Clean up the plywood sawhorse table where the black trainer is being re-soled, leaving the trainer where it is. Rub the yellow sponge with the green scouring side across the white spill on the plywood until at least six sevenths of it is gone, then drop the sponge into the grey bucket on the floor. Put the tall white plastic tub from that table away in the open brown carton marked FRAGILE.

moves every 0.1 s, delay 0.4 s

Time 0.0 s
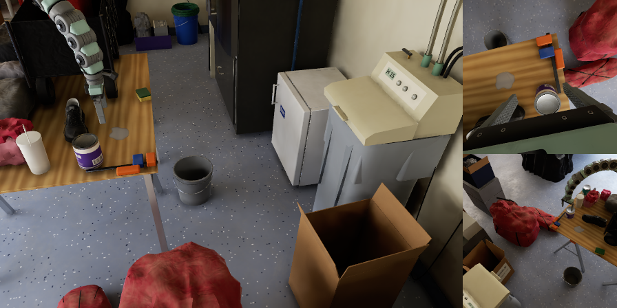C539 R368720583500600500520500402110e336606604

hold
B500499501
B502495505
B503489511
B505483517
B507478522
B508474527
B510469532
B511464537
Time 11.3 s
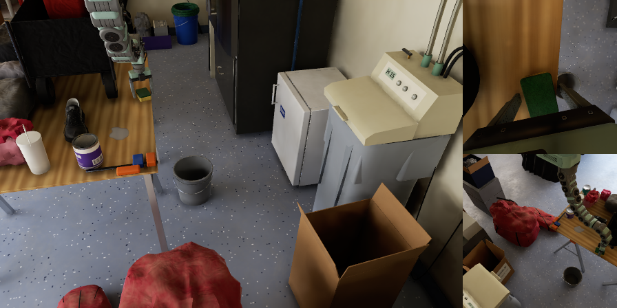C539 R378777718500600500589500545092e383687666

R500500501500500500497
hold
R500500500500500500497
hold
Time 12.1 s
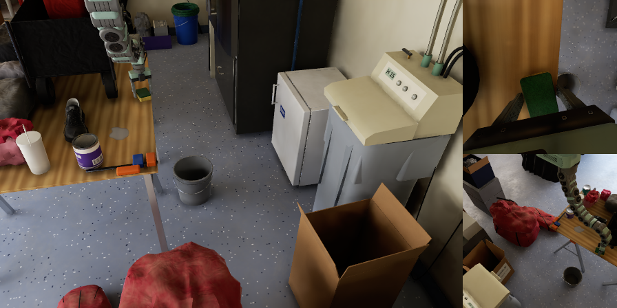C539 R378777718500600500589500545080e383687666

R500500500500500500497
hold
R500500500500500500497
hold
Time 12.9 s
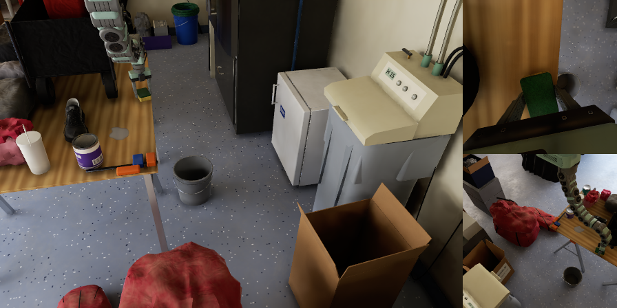C539 R378777718500600500589500545068e383687666

R500500500500500500497
hold
R500500500500500500497
hold
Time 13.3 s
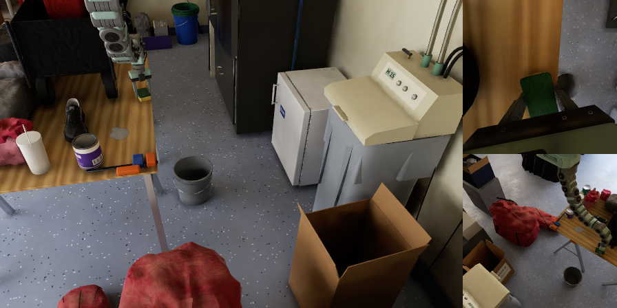C539 R378777718500600500589500545063e383687666

R500500500500500500497
hold
R500500500500500500497
hold
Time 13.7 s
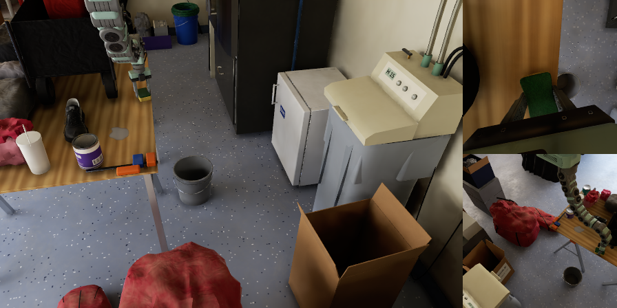C539 R378777718500600500589500545058e383687666

hold
hold
R500500500500500500497
R500500500500500500496
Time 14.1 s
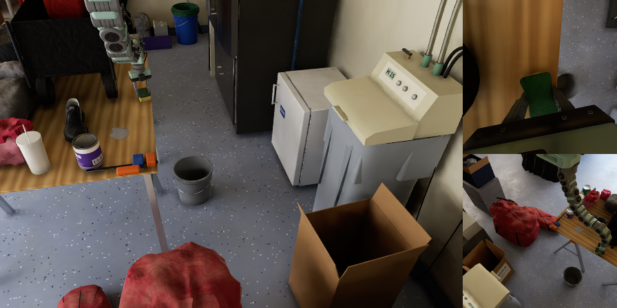C539 R378777718500600500589500545055e383687666

hold
hold
R501495497
R502489493
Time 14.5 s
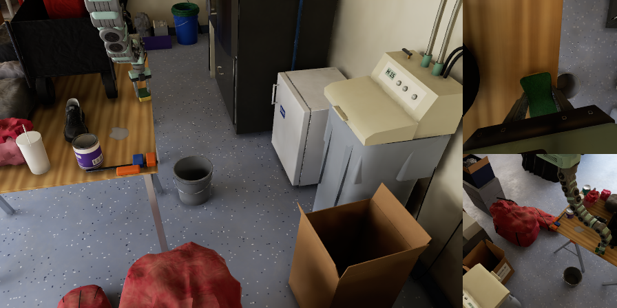C539 R378777718500600500589500545053e383687666

R503487484500499500500
R505488476500498500500
R508494463499496500500
R509499456499495500500
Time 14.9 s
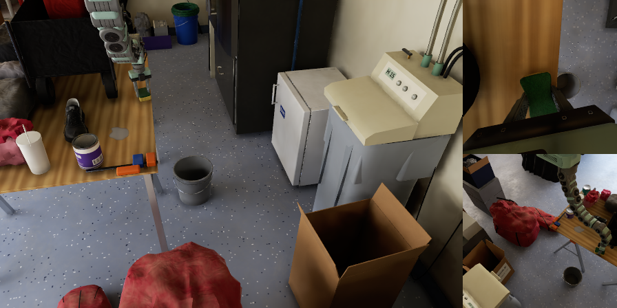C539 R378775718500600500589500545052e383688663

R508503447499494500500
R504503446499493500500
R497503452499488500500
R491502461498482499500
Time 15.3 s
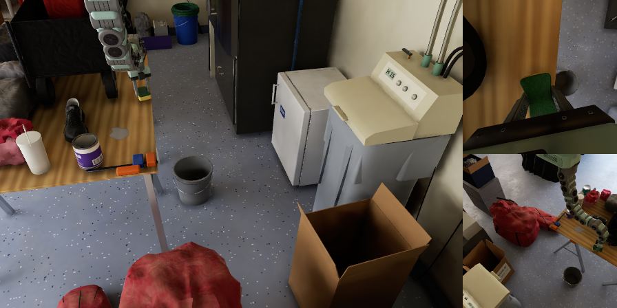C539 R380770706500600501587500549052e386693648

R486502466498479499500
R482502468499478500500
R480503467499477500500
R479503468499477500500
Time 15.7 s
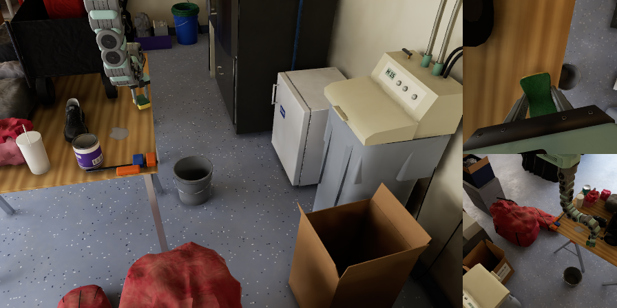C539 R381770686500600501579499561052e388697629

R479502468499478500500
R480501469500479501500
R482503472500480501500
R485505474499483500500
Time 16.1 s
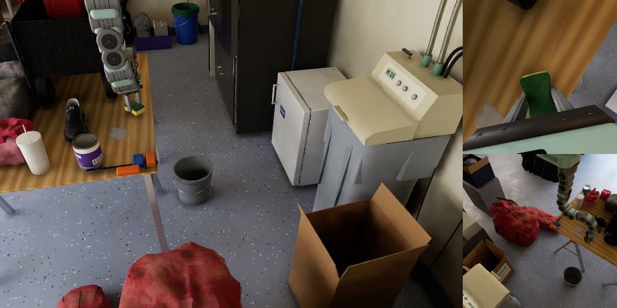C539 R373771672501600500555499583052e389698618

R488507480499489500500
R491510483
R495512482
R496511480500500500500
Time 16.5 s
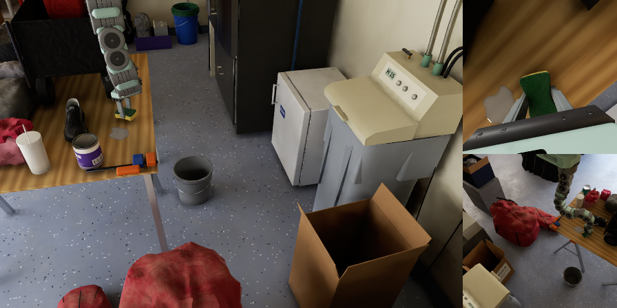C539 R365772659500600500528500596052e390698610

R495507475
R494503471
R493502467
R493502467
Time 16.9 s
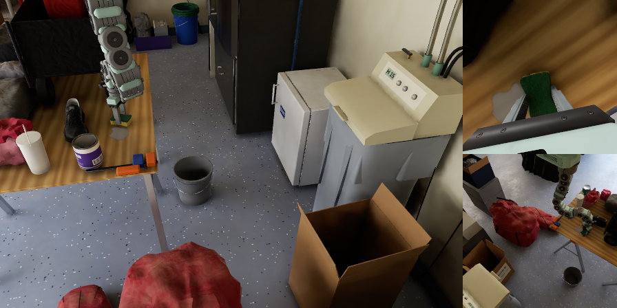C539 R361776652500600500521500598052e390700604

R493502466
R494502467
R494502467
R494502467
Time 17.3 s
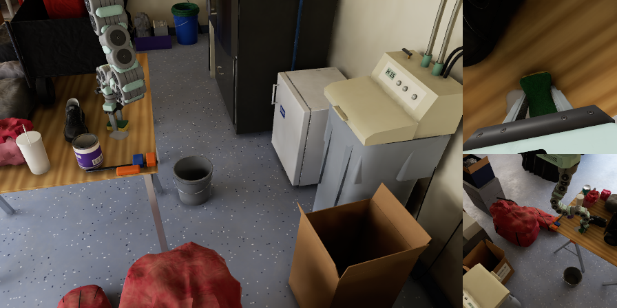C539 R359777641500600501521499598052e391699597

R494501470
R497501474
R506502481
R516502487
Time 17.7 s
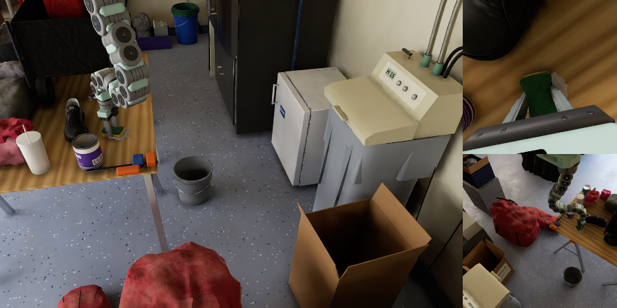C539 R356777626501600501521499598052e394698585

R521502493
R521502499
R516501511
R512501521
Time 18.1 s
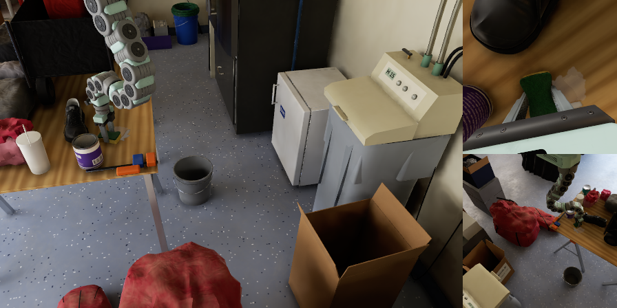C539 R356777617500600501521499598052e398697580

R509501529
R508501533
R508501534e490504520
R508501534
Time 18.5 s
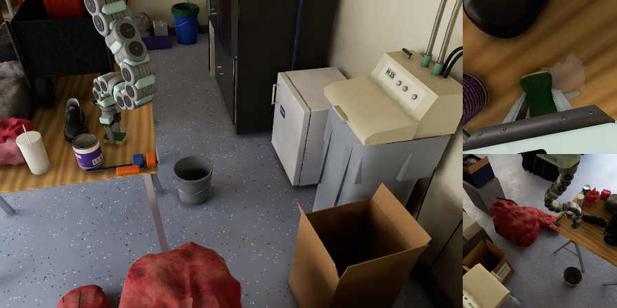C539 R363777619500600500521500598052e400696580

R508501532
R507500534
R506500533
R507499530
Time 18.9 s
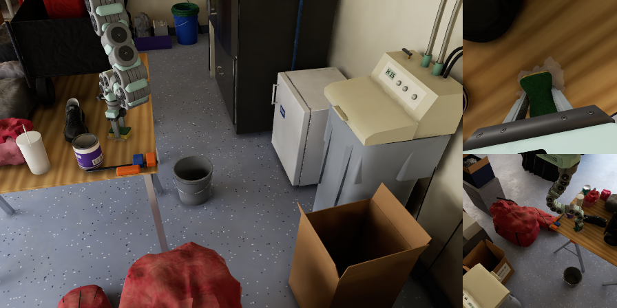C539 R367778632500600499521501598052e397698588

R505493524
R504486517
R507483513501502500500
R514482515502505500500
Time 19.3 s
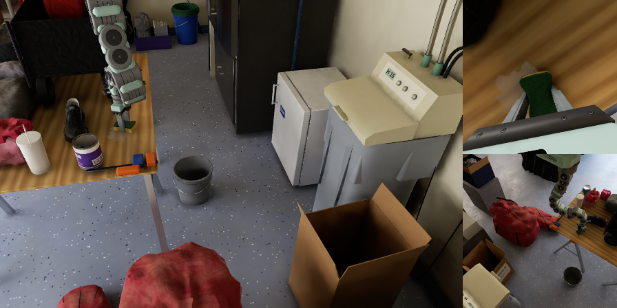C539 R369777645500600499521501598052e396699599

R525485521503510500500
R535489528505515500500
R545491535506519500500
R552491539507521500500
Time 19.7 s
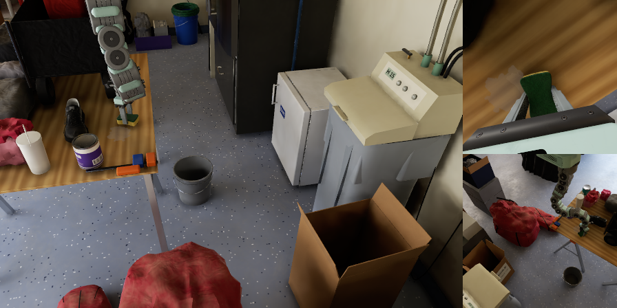C539 R372771652500600501523499597052e396697603

R555492541508522500500
R556495539508523500500
R556496539507523500500
R556495541508522500500
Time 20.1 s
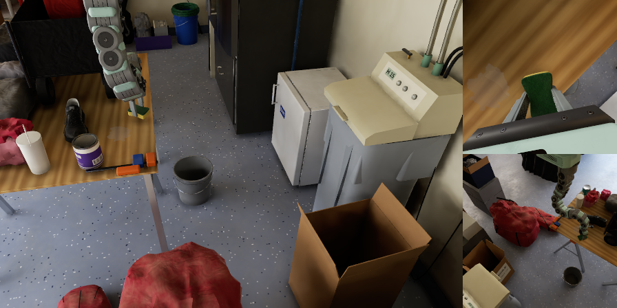C539 R389767665500600507545493589052e400696607

R555495540508522499500
R554496537507523499500
R548496536507520499500
R541497530506517500500
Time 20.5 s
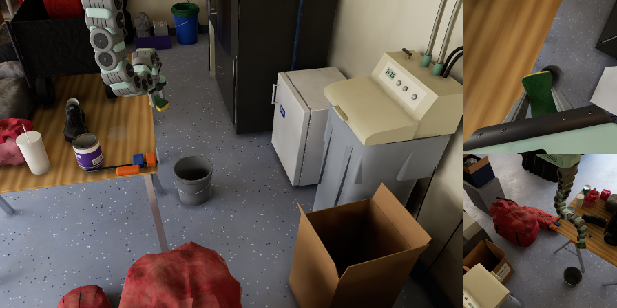C539 R413764682503598517572486568052e407696616

R528498520505512500500
R517498513503507499500
R507500505501503499500
hold
